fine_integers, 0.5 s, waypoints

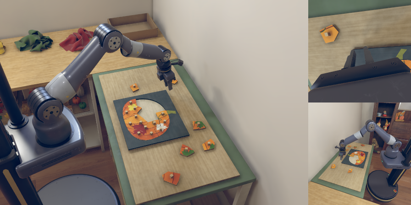R 696 59 877, 20 -1 -98, -5 -100 0, 27. Base. Camera -31 -985 1915, 38 63 -67, 85 -52 0
69566,5932,87671,31193,-740,3108,2687,0,0,0

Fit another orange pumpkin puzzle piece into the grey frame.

77185,14384,86842,30438,-3245,5157,2687,-2,8,1
